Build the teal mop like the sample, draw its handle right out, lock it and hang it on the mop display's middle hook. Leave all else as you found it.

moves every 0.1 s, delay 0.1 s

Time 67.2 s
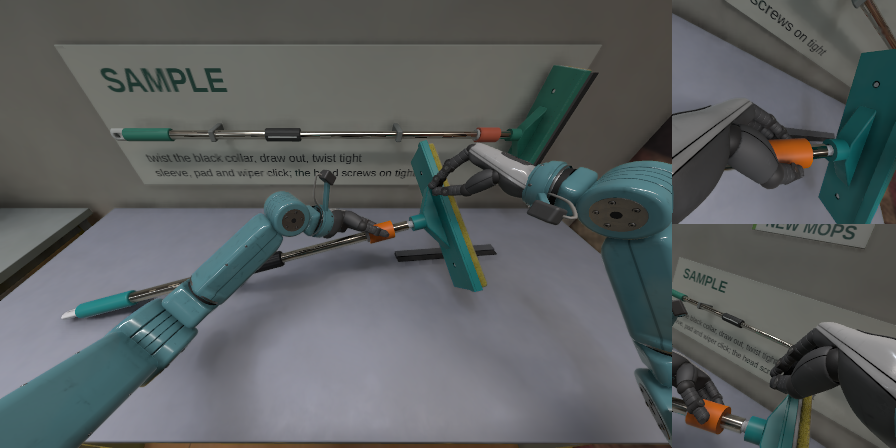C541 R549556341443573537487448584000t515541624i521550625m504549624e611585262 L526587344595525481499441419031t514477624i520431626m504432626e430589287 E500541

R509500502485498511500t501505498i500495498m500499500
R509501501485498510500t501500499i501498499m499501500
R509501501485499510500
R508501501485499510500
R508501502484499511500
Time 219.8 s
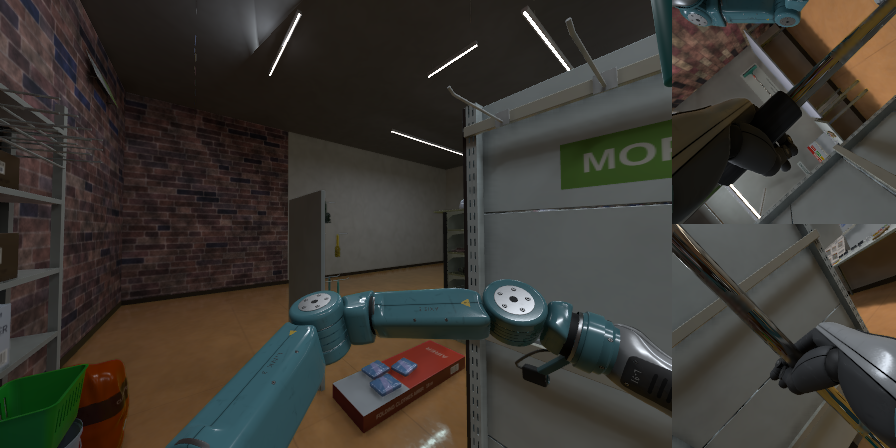C498 R578615315521517596598501478000t514556618i521547622m504547623e576615212 L592543311599516503499485599000t514450619i521452624m505466617e476540345 E550498

Rt499531474i497472482 Lt514466472i497539469m499506497 E352486
Rt499531473i498472482m500486491 Lt514466471i498538469 E364487
Rt498531473 Lt514467471i498537470 E386489
Ri499471481 Lt513467471m499505496 E416492
Rt497530472m499486492 Lt513467471i499536472m499504496 E450496
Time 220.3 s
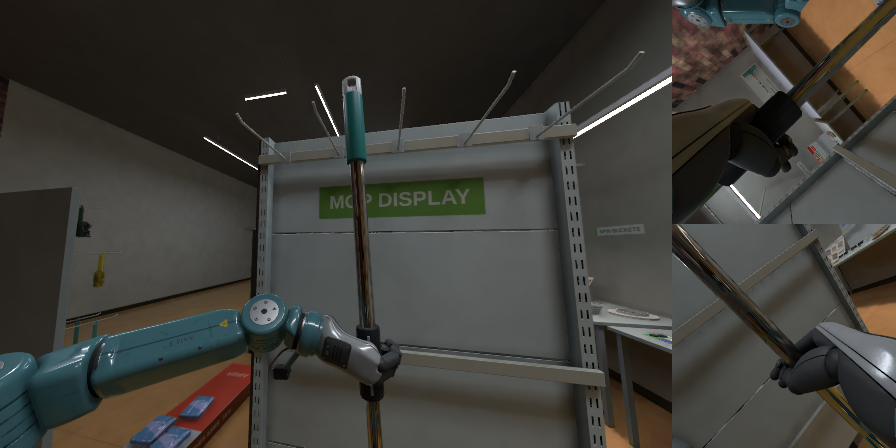C494 R499617346451517585587501550000t514556617i521547623m505547623e567616268 L512544352571516569433485572000t514451618i521453623m505467618e403542299 E507494

Lt513467471i500535473m499503496
Rt496530471i500471482m498487493 Lt512468470i500534473m498502496
Ri501472483 Li501533474m498501497
Rt495531470m497488494 Lt512468471i501533475m498500498
Rt496533468m496491496 Lt511468471i501531476m499499499
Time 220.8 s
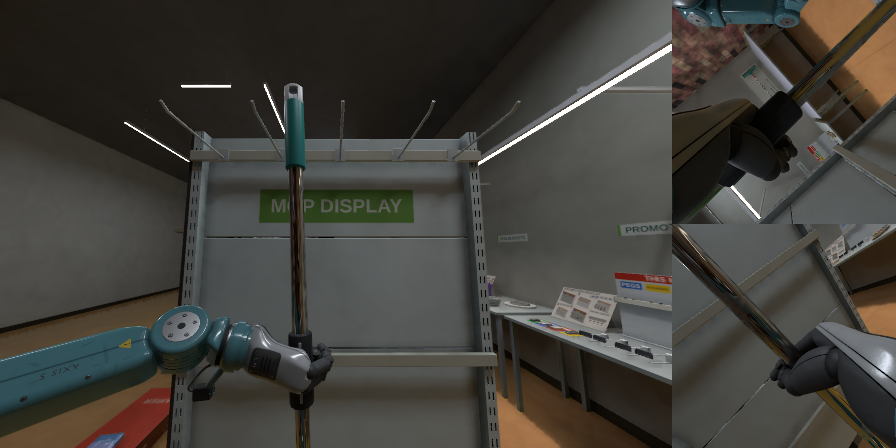C493 R484617345440517579580500560000t514553618i521546623m505541620e561617276 L496544353562516577424485564000t513453617i520454623m503467614e396542286 E500493

Rm497496501 Lm499498500
Rt500536468i503475484 Lt506466470i501526483m500494501 E500502
Rt506538465i503476485 Lm500494501 E500518
R500501498498499498500i504477485 L500496498501500500500m499496502 E500485
Rm498501500 Lt506468471i501527482
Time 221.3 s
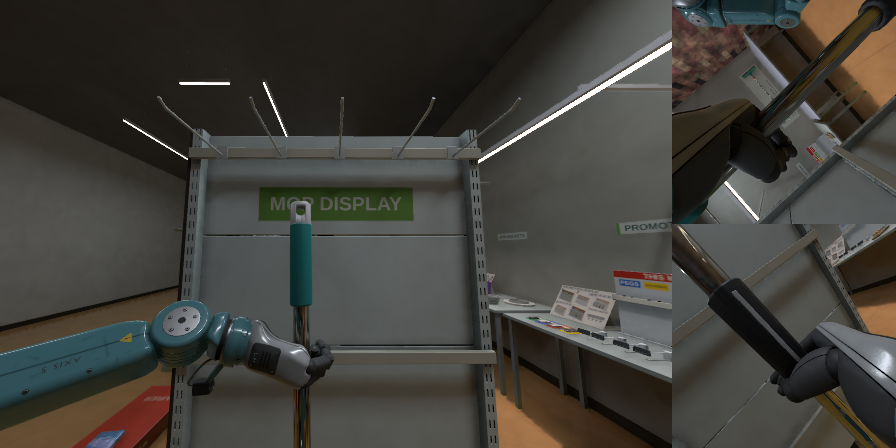C495 R484617345440516579580500560000t513548617i519542622m504535618e561616276 L496543352562517577425484564000t513452615i520454623m503466610e396540286 E500495

Ri504478485 Lt507469472m499496504
Rt506539466m499502500 Lm501494503
Lt507469473
R500497500t507539467i503478484 L500501499t507473477i502524485m500490505
R500497500500500498500t508540468i502478483 Lt499519506i505489505m498472514
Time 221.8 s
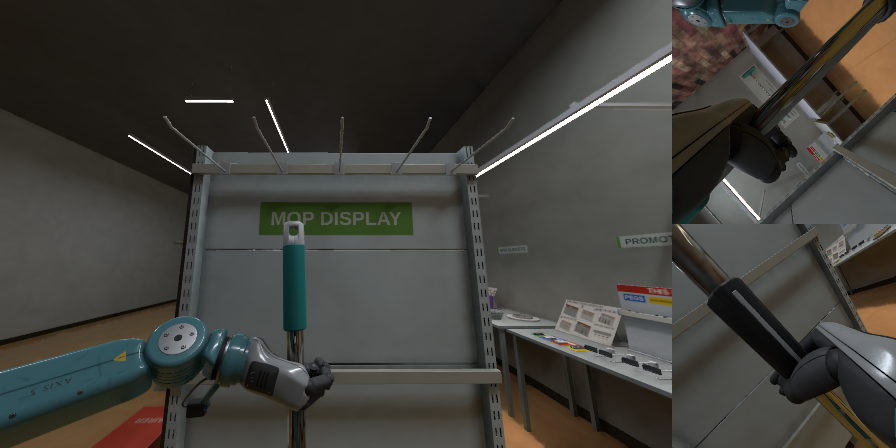C490 R485621345440518578579500561000t513548617i519541621m503535614e562618276 L496545353561516577424484564000t513452615i520454623m503466609e396542286 E500490

R501497500500500496500t509540469 L500500500501500501500t500516506i505490504m496477514
R501496499501499493500t509540470i501478484 L500497500502501502500i505492503
R502495499502499490500i500478484m500501502 L500496499502501503500t497514504i501500500m497487506
R502494499502499489500t509540470i500482488m500500502e502494507 L500496499502501504500t500507502i500499500m500495502
R502493500502499489500i500482487m500499501e502493508 L501496499503501504500i499501500
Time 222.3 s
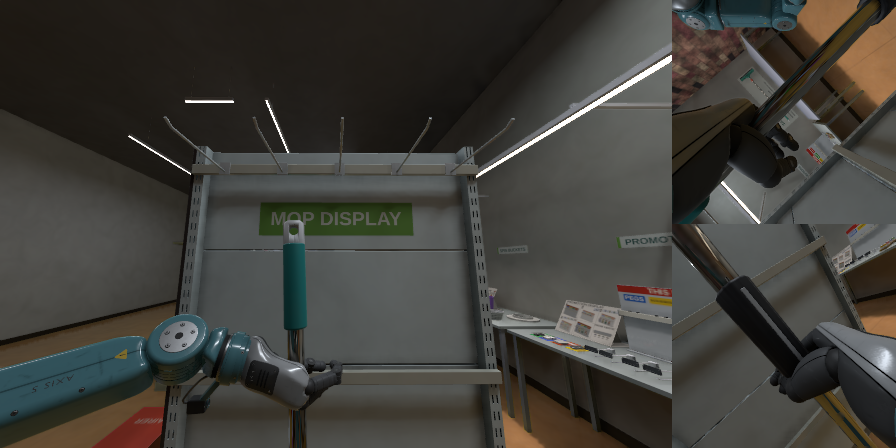C490 R485620345441522578578490561000t513550617i520538619m504537615e563617278 L496544353562516577426480564009t513467621i524445627m500441623e396540286 E500490

R503490500502499490500t509539470i499482487e503493507 L502495500503501503500t501506502i499501500m502499501
R504488499502499491500i499481486m500498500e504493506 L503494499502500502500i499500500m502500501
R505484498502499492500e505493507 L505492498501500502500t502487497i498513496m502501499
R506480498501499494500t510538470e506493507 L507491498501501502500t505464484i496526486m501509495
R508477498500499495500i498479484m501496499e507492508 L508490498t508451469i494537475m501516491
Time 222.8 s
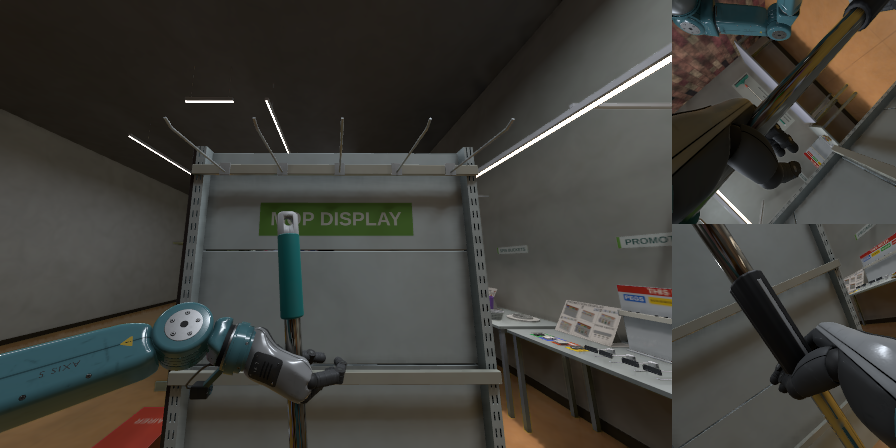C490 R487615345444527578575476562000t513552618i520540620m505538616e566614281 L498541353561516577427474563003t515465621i522454624m503441624e399536287 E500490

R509473499500500496500e507490508 L509489498501500501500t508461473i495530478m501513493
R510471498e507490508 L511488497t508477485i499518487m502506498
R510468498499500497500t510536471e507489508 L511488497t507480488i498516489
R510468497e506489509 L512488497t507484492i499512492m503505499
R510467497e505488509 L512488498t507484492i499512492
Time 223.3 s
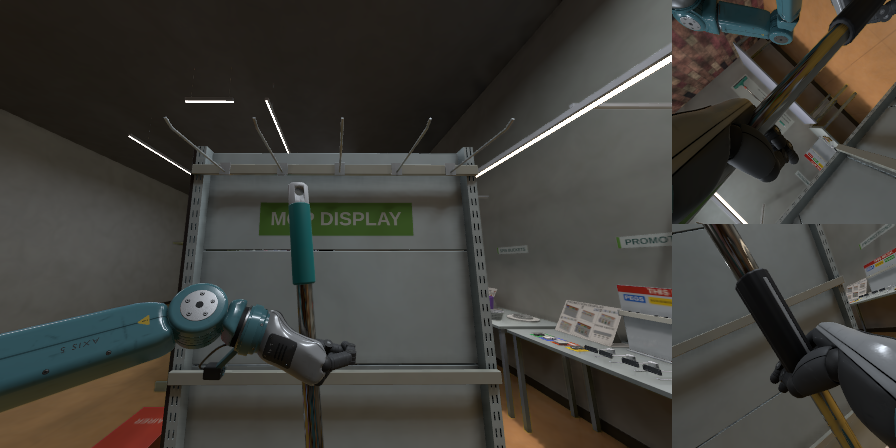C490 R492601344444528578574474562000t513554617i520542620m505538617e570609284 L503535351561517577428472563000t512451616i520464620m502447621e403531287 E500490

R511467498e505488509 L511488497t506487495i499511493m501504499
R511467498e505487509 L511488497t507483491i498514491m501506498
R511468498e504487509 L512488497t506486494i499511493m501505498
R510468498e503486509 L512487497t506489496i498511494m501505499
R510468497e503485509 L512488497t507484492i498514491m501507497
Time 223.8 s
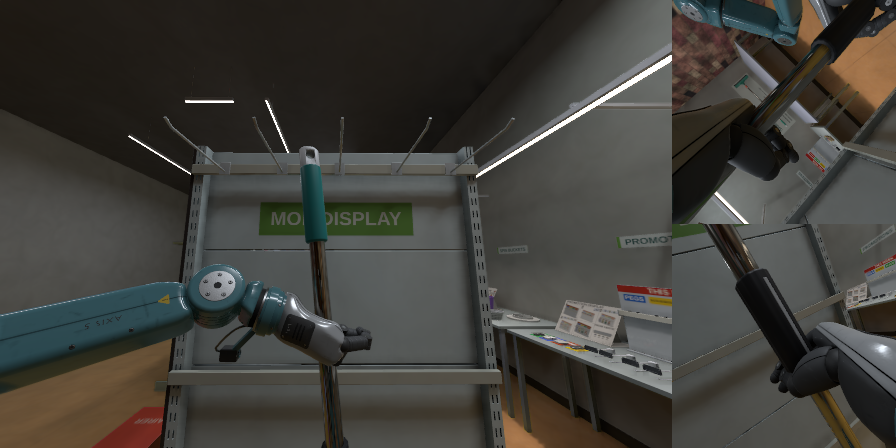C490 R498584344444528578574474562000t513555617i520542620m505538617e573603288 L509528350561517577428472563000t512451617i520463620m504446622e408526288 E500490

R510468497e502484510 L511488498t508478488i497518488m501509496
R511467497i498477484e502484510 L511488498t509474483i497521484m501511494
R511468498e502484509 L511488498t510470479i496524481m501512493
R510469498e501483509 L511488497t511467475i496525479m501514492
R509472497e500485508 L510490497i497522482
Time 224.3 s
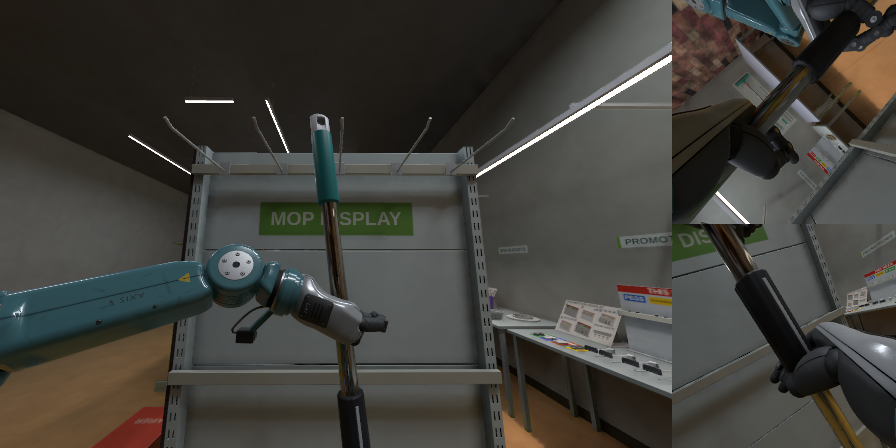C490 R502570343444528578574474562000t513555617i520542620m505538617e574598291 L514522349561517577428472563000t512451617i519465619m505446623e413523288 E500490

R506480498e500488507 L507494498t511466474m500516492
R504487498e500491505 L504497500i497521483
Re499494503 Lt511466474
Lt511465473
Lm500517491
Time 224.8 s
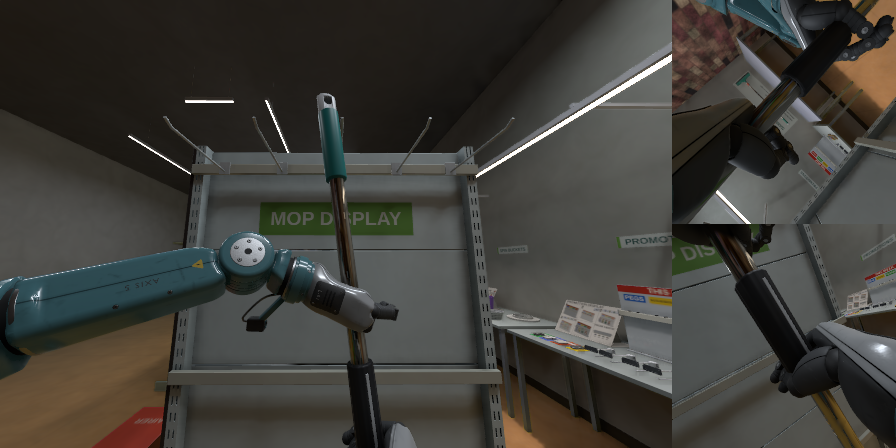C490 R505562342444528578574474562000t513555617i520542620m505538617e575594294 L517519348561517577428473563000t512450617i519465619m505446623e416521288 E500490

Rt511536471
hold
R500497500499501498500i498477484
R500497500499502498500t511536470 L499501501t511465472i497521483
R499497501500504499500 L499501502
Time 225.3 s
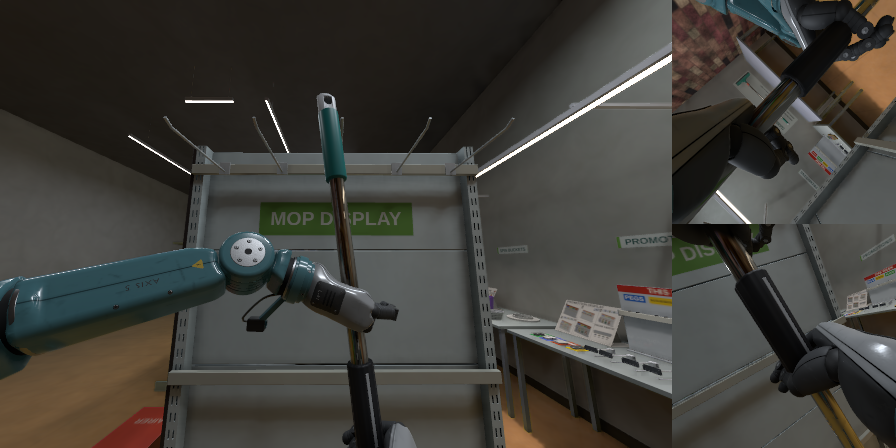C490 R505562343445528578574474562000t513555617i520542620m505538617e575594294 L517519348561517577428473563000t512450617i519465619m505447623e416521288 E500490

R499497503500505499500 L500501504501501501500
R499497504500506499500 L500501505501501502500
R499497505500507500500 L500501505502500502500i497520484
R498497505500507500500 L500501504502500502500
R498497504500507499500 L499500504501500502500
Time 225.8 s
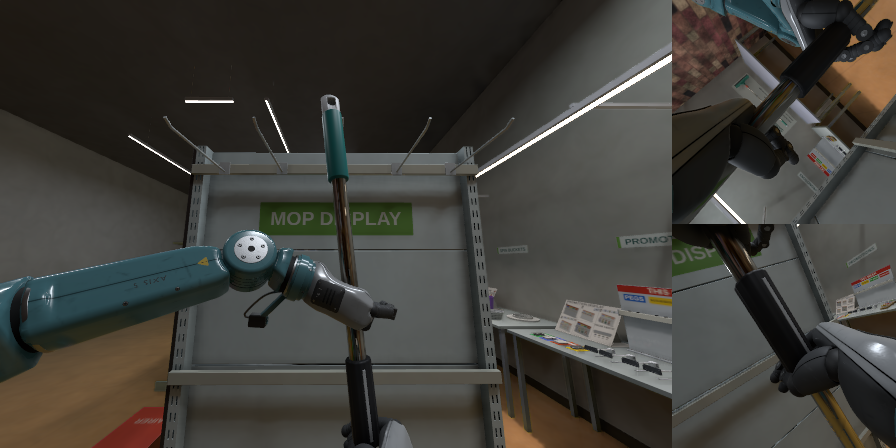C490 R505561345452526584580475554000t513555617i520542620m505538617e570593295 L517519350561518577429471564000t512450617i519465619m505446623e418521288 E500490

R498497504500506499500e489494504 L500500505501500502500
R499497504500506500500e489494504 L500500505
R499497504500507500500e488494503 L500500505501500502500
R498497504500507500500e487494503 L500500505t511464471
R498497504499507499500e488494503 L500499504501500502500
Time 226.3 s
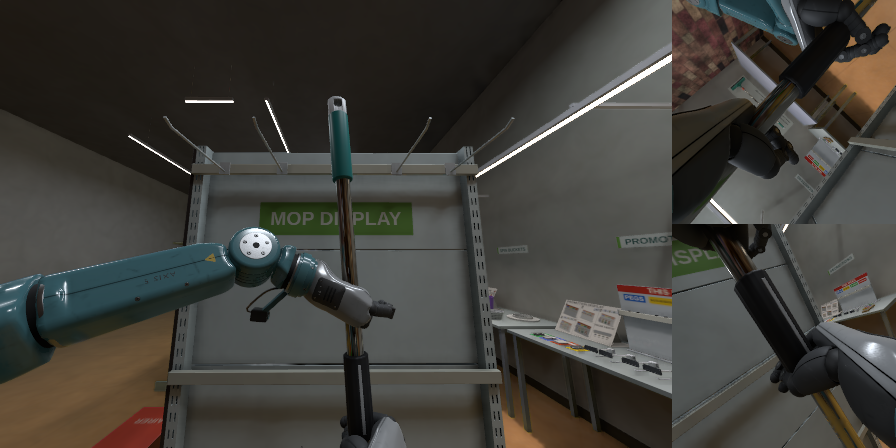C490 R505561348462523590587476543000t513555617i520542620m505538617e563591296 L517519353561520577430467563000t512450617i519465619m505446623e421520289 E500490

R498498504499506499500e488495503 L500500504
R498498503499505499500e491495502 L500500503501500501500
R499498502499503499500 L500500502501500501500i497519485
R499498500499502499500
hold
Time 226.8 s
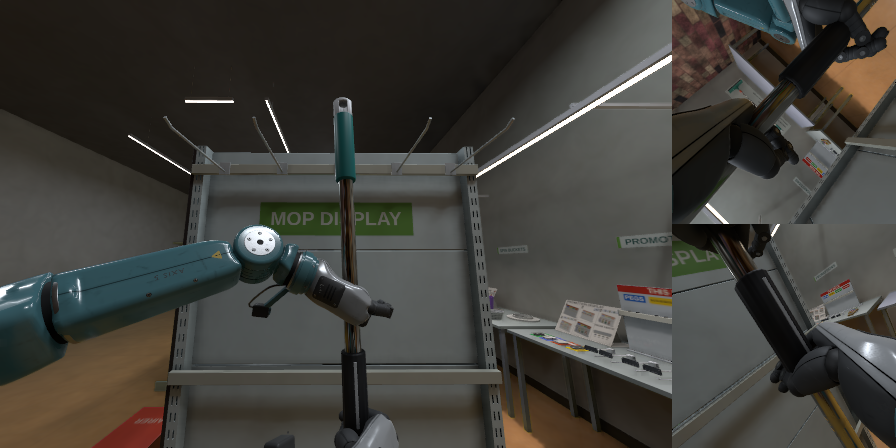C490 R504560351469522593591478536000t513555617i520542620m505538617e559590297 L517519355560521577431465563000t512450617i519465619m505446624e422520289 E500490

hold
R500498500499500498500 L500500501
R500498501 L500500502
R500498503 L501500504
R500499505t511536469i498478485 L501500505
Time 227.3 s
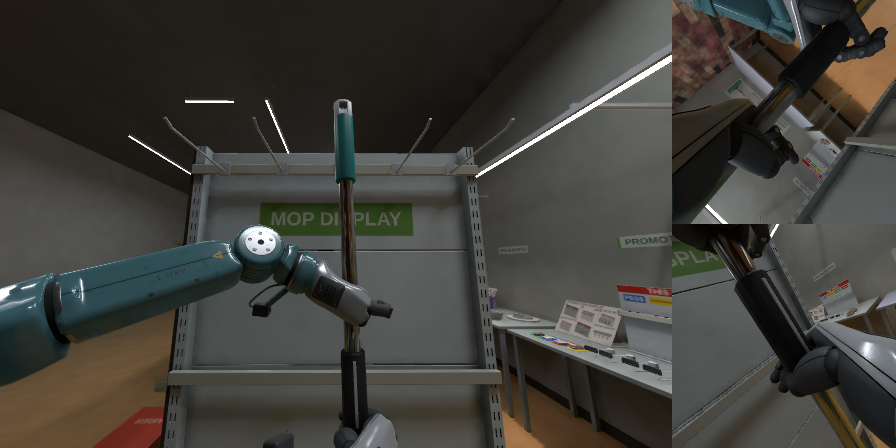C490 R504560351470521593591478535000t513555617i520542620m505538617e559590297 L517519355560521577431465563000t512450617i519465619m505446624e422521290 E500490

R499499506 L500500506
R499499506 L500500506t511464470
R499498506 L500500507
R500498506 L500500508i497519486
R500499507 L500500508
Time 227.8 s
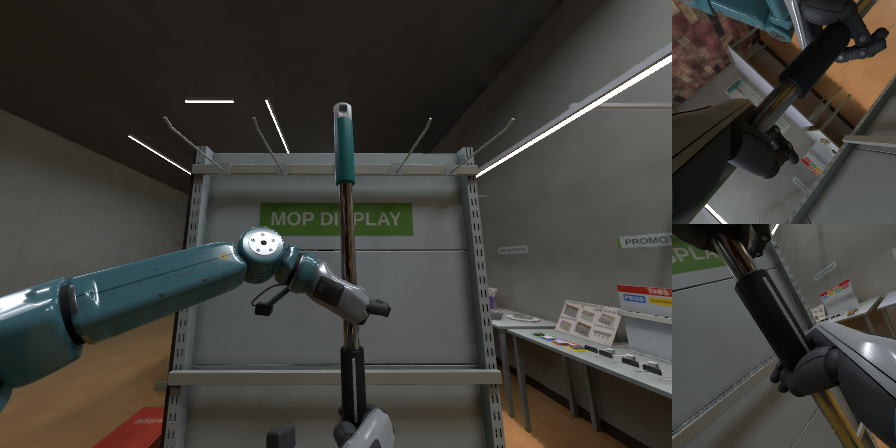C490 R504561355470522593591478535000t513555617i520543621m505538617e559590297 L517519358560521577431465563000t511450617i519465619m505446624e425522291 E500490

R500499508e500496502 L500501508
R500500508e500496502 L500502509i497521484
R500501509e500497501 L500503510
R500502509e499498501 L501503510
R500502509e499498501 L501504510
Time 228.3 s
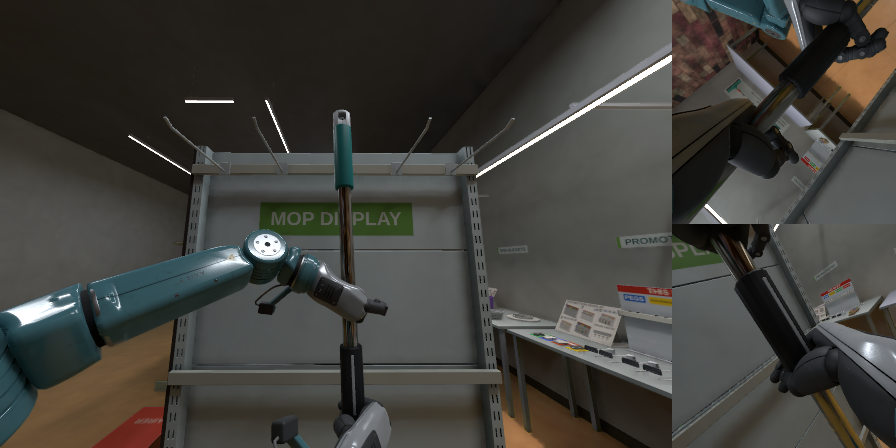C490 R504562360470522593591477535000t513555617i520543621m505538617e559590297 L517520364560521577431465563000t511450617i519464619m505446624e429524293 E500490

R500502510e499497501 L501503511i497520485
R500501512e499496501 L500502513
R500499513e498495502 L500501514
R500499515t512536468e497495502 L500500516
R500499514e497495502 L501501515
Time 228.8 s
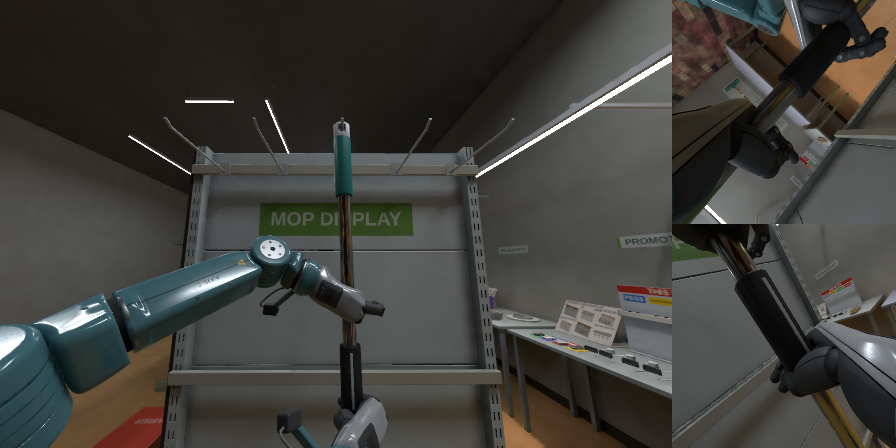C490 R504563367470522593591478535000t513555617i520543621m505538617e559589297 L517521370561520577431465564000t511450617i520464620m505446624e437527295 E500490

R500499511e498496502 L501501512
R499499506e498497502 L500501508
R499499503e499497501 L500501504t512463470
Re499498501
Li497520485
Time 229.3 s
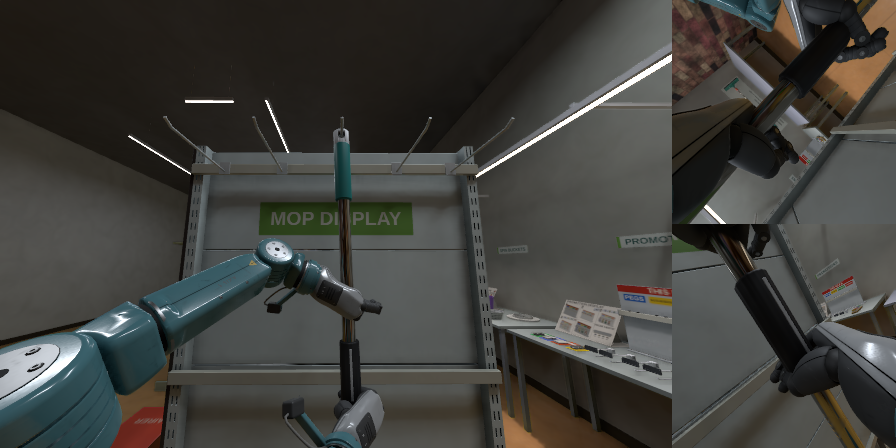C490 R504564372470522593591478535000t513555617i520543621m505538617e558588297 L517522375560520577431465563000t512450617i520464620m505446624e444528296 E500490

hold
hold
L500500500t512463469
hold
hold
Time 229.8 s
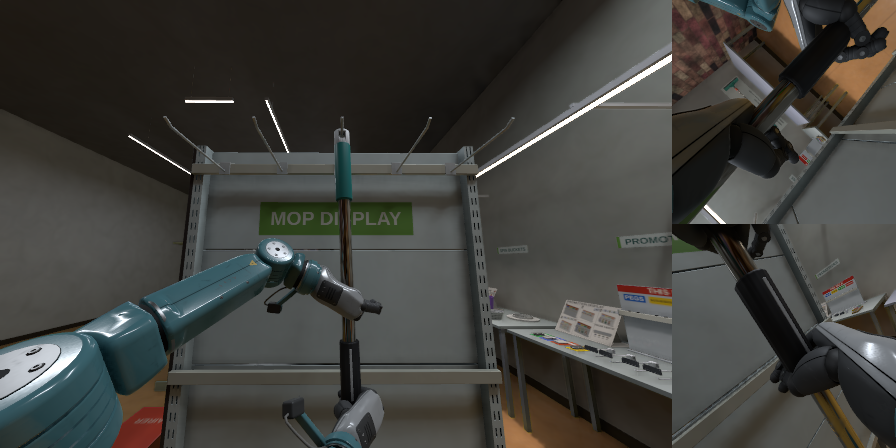C490 R504563371470522593591478535000t513555617i520543621m505538617e558588298 L517522375560520577431465563000t512450617i520464620m505446624e444528296 E500490

R500498500 L500500500
R499498501 L500500501
R498499503500501499500 L499500502501500500500i497519485
R496499504 L498501503502500501500
R495499506500500499500 L498501504i497518486
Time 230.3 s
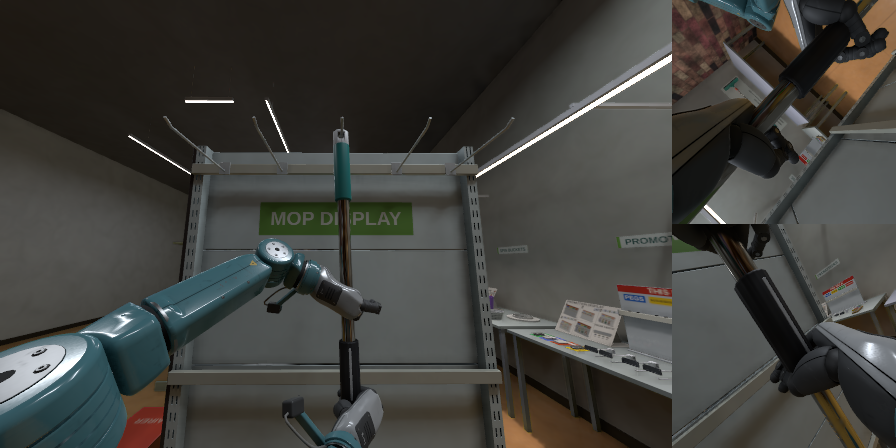C490 R504563372470521593591478535000t513555617i520543621m505538617e558588298 L516522376560520577431465563000t512450617i519464619m505446624e445528296 E500490

R496499506501500499500 L498500505502500501500i497517488
R497499506 L498501505502500501500
R496499506500500499500 L497501505502499501500i497518487
R495499506500500499500t512537467i498479486 L497500505502499501500i497520485
R496499505500500499500 L498500503502500501500e524502496
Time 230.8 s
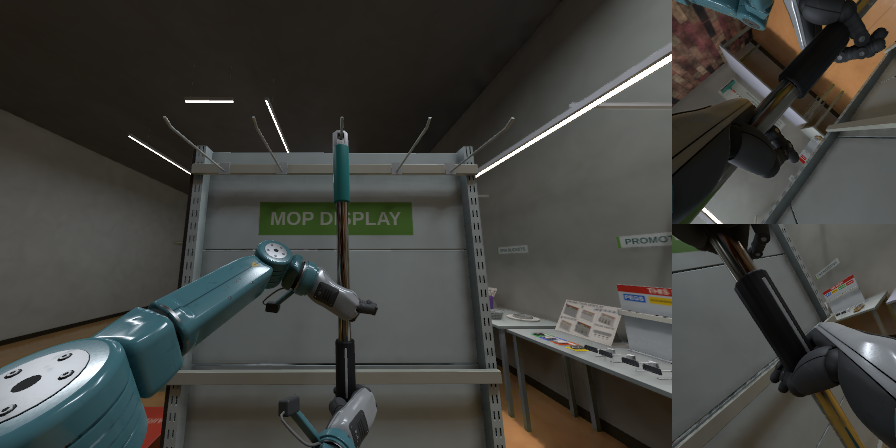C490 R501564376469518594591478534000t513556617i520543621m505538617e555588297 L515523379560519578431462562000t512450617i520463620m505446624e452529295 E500490

R497499504500500499500 L500501502e508502499
L501501500i497518487e487501501
R498499501 Lt512463468e485500502
L500500500
Li497519486
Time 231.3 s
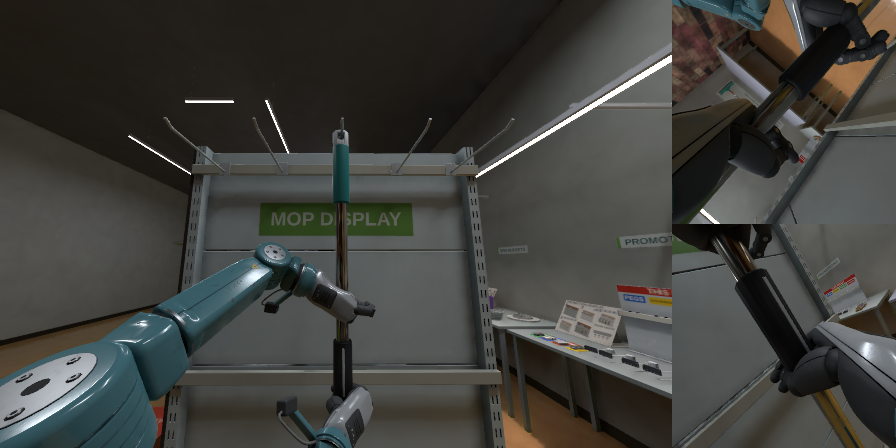C490 R500565378469516594591478534000t513556617i520543621m505538617e554588297 L514524379560519578432461562000t512449617i520463620m505446624e451530296 E500490

hold
hold
R500500500499501500500t506521486i499489494m500498499 Lt506479487i498510494m500510495
R500500500t500499500i500499500m500499500 Lt501500500i500499500m500501500
Ri500501500m500501500 Lt500501500m500499500
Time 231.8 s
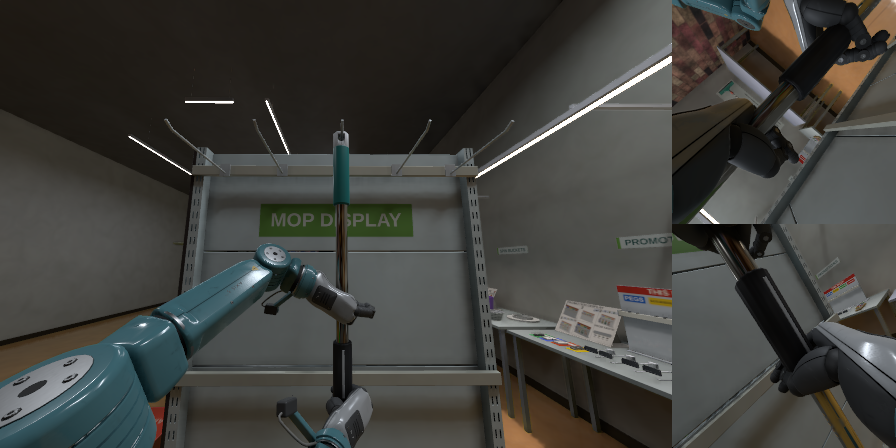C490 R500565378469516594592479533000t513556617i520543621m505538617e553588298 L514524380560519578432461562000t511450618i520462621m504446624e451530296 E500490

Rt500498500i500501500m500502500 Lt500501500i500500499m501498500
Rt500498500i500501499m500503500 Lt501502500i500499501m501498500
Rt500497501i500501500m499504501 Lt502504501i501496502m500498500
Rt500483505i501512502m498515505 Lt504517505i502481503m500492500
Rt500468506i502524504m498526508 Lt505529506i502472502m499487500
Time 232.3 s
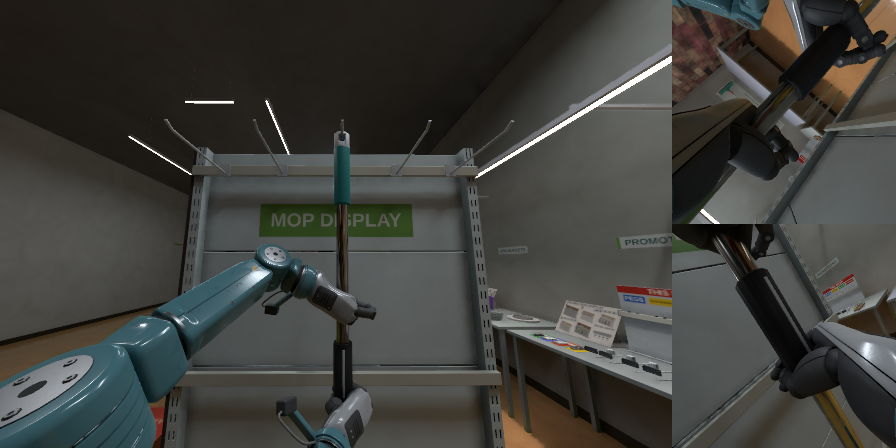C490 R500565379470517594592478533000t514555616i521546621m505540615e553588298 L514524380560518578432461562000t510453617i520460622m505441625e451530296 E500490

Rt501452506i500535504m496530509 Lt507539505i503456502m500483500
Rt500449507i501537505m497535511 Lt504529502i500470501m500482500
Rt498465504i500522502m499529507 Lt501513501i499485501m500487500
Rt499491501i500506501m501516502 L500500500t499501501m500494500
Rt500501501
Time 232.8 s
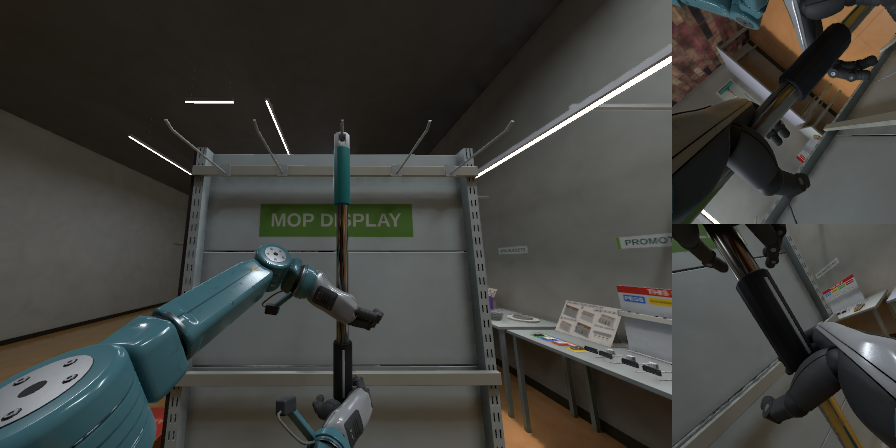C490 R500565379470517594592478533058t514508622i523584626m502577625e553588298 L514524380560518578432461562058t516491624i522418625m505418625e451530296 E500490

Ri499499500m501504500
Lt500499500
Rt501500501i499499499m501501500
Rt501500501
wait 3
R500500498t500498500i500503500m500502500 L499499499t500503500i500497500m500497500
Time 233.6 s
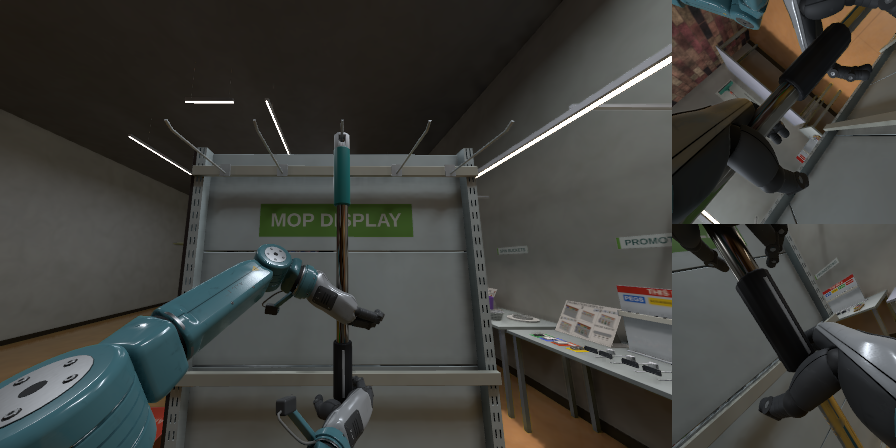C490 R500565379470517594592478533058t515510624i521583625m504584626e553588298 L514524380560518578432461562056t515489624i521418625m505418625e451530296 E500490

R500500496t500492500i500509500m500508500 L497498499t500508500i500491500m500492500
R501499493t500487500i500513500m500513500 L493496497t500513500i500486500m500486500
R502499489 L491496493t500511500
R503498485e508503502 L488496488e459494498
R504498483 L485496485
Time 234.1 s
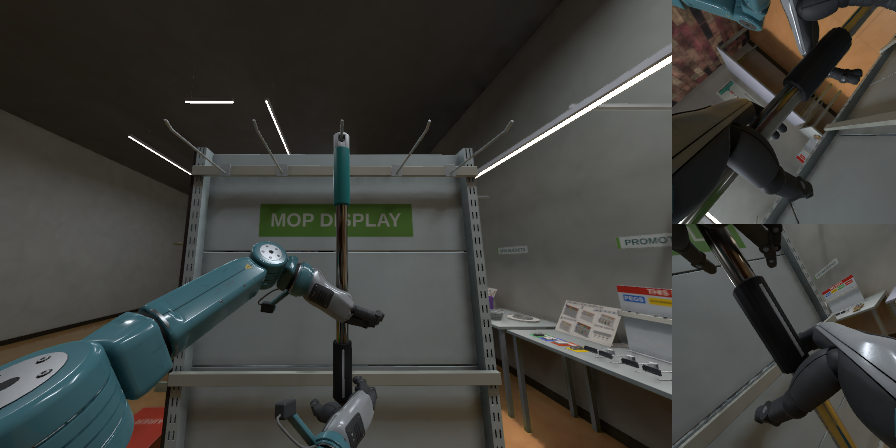C490 R501565375470517594592478533083t515498624i521596625m504596626e555589298 L512522378560518578432461562082t515502625i521404625m504404625e439528296 E500490

R506496479 L483496481
R507495475 L481493476
R509495471 L478493471
R510495468e512504498 L477493469
R511495468500500500500e511502499 L477493468
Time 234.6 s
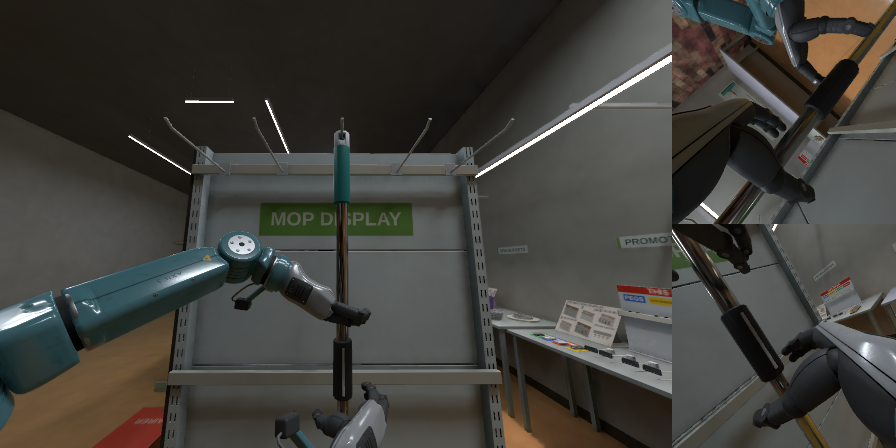C490 R505562362470517594592478534085t515497624i521596625m504597626e560591297 L501519365560518578431461561084t515503624i521403625m504403625e416524290 E500490

R510495471e509502499 L477493468
R507497479e505502499 L478494470
R504498487e503501500 L479494473
R502499494 L484496479
L490497487
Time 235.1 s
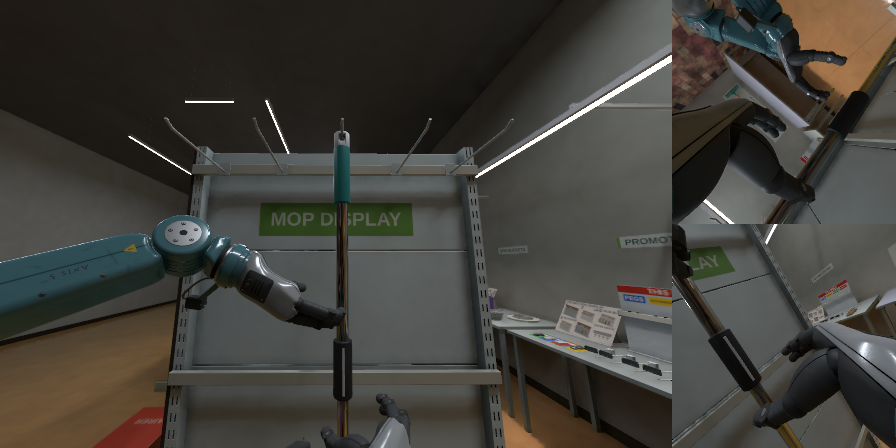C490 R508560350470517594592478534085t515497624i521596625m504597626e563592296 L490515350560518578431461561084t515503624i521403625m504403625e401523281 E500490

R500500500 L496498494
hold
hold
hold
E500508
E500532
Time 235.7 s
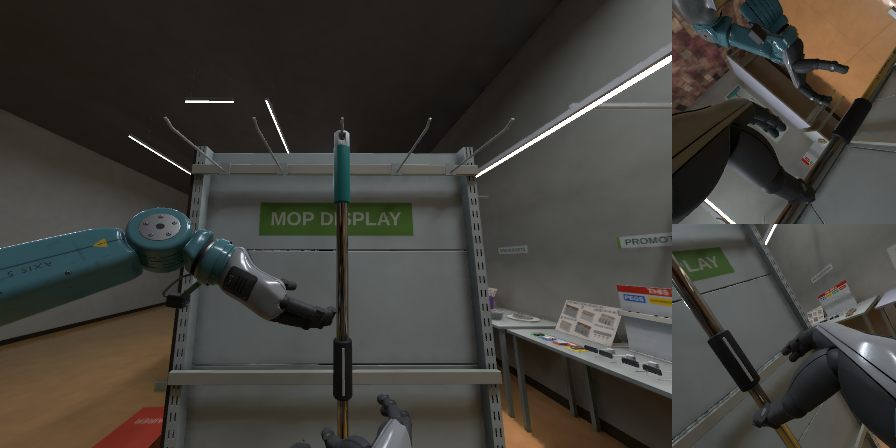C491 R508560350470517594592478534085t515497624i521596625m504597626e563592296 L488514347560518578432461562084t515503624i521403625m505403625e399523280 E500491

E500564
E500594
E500611
E500609
E500589
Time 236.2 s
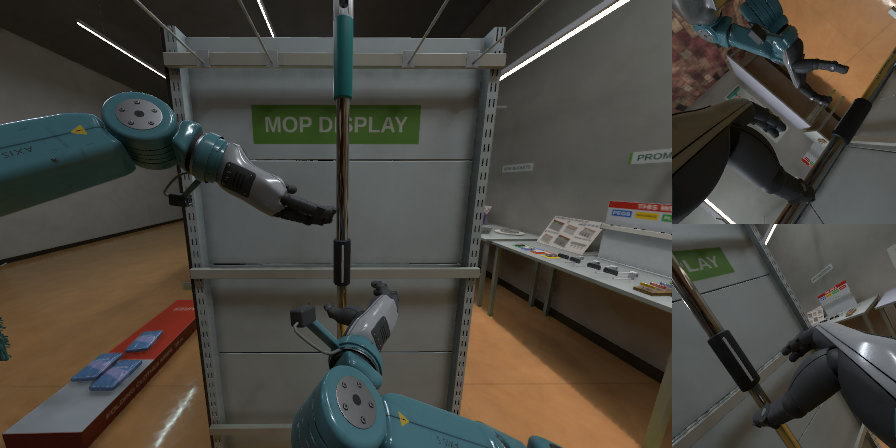C514 R509551348470517594592478533085t515497624i521596625m504597626e563583294 L488505346560518578432461562084t515503624i521403625m505403625e399514278 E500514

E500556
hold
hold
hold
hold
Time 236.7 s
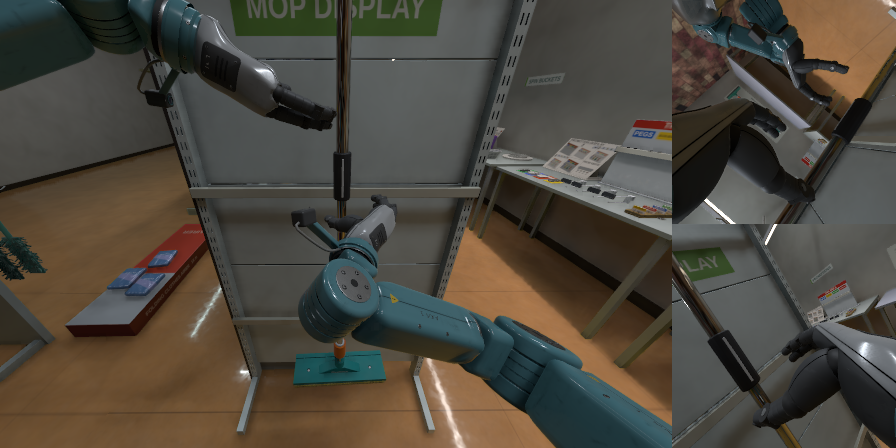C529 R509545349470517594592478533085t515497624i521596625m504597626e563577295 L488500346560518578432461562084t515503624i521403625m504403625e399508279 E500529

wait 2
E500502
E500518
E500546
E500572
E500582
E500570
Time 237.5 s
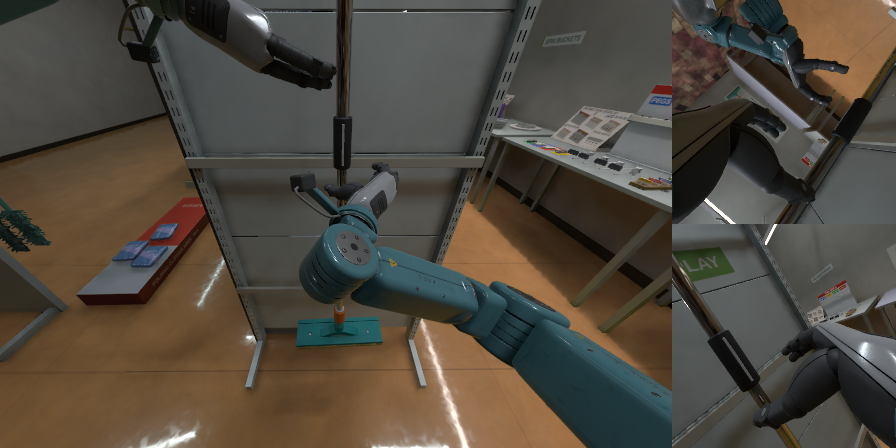C540 R509541350470517594592478533085t515497624i521596625m504597626e563573297 L488495348560518578432461562084t515503624i521403625m505403625e399504280 E500540

hold
hold
hold
hold
hold
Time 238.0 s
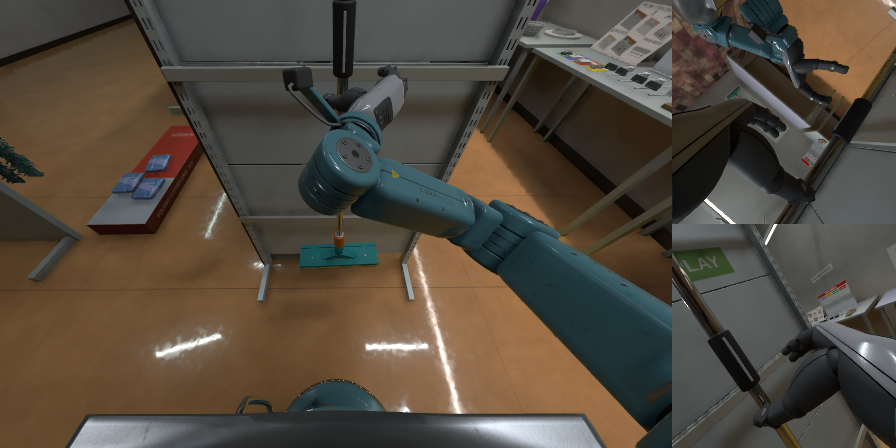C552 R509537352470517594592478533085t515497624i521596625m504597626e563569299 L488492350560518578432461562084t515503624i521403625m505403625e399500283 E500551

hold
hold
hold
hold
hold
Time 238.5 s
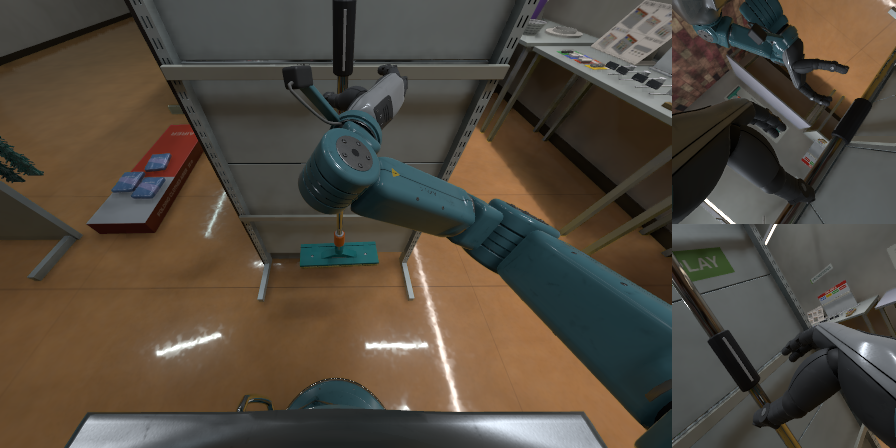C552 R509537352470517594592478533085t515497624i521596625m504597626e563569299 L488492350560518578432461562084t515503624i521403625m504403625e399500283 E500552

hold
hold
hold
hold
hold
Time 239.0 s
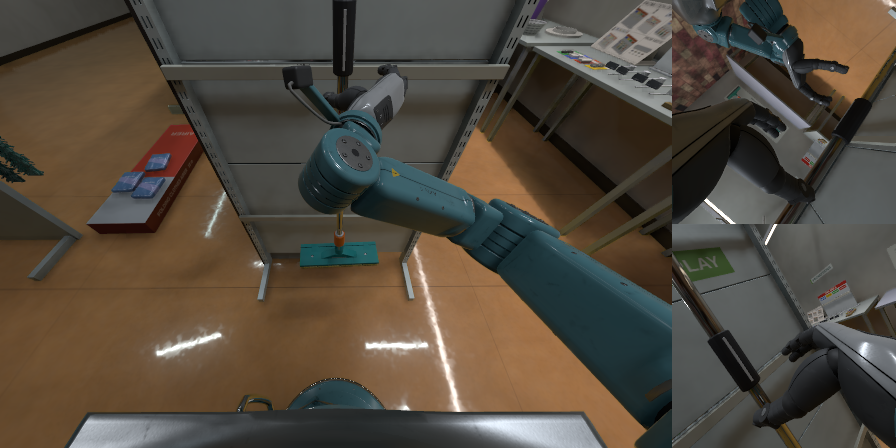C552 R509537352470517594592478533085t515497624i521596625m504597626e563569299 L488492350560518578432461562084t515503624i521403625m504403625e399500283 E500552

done
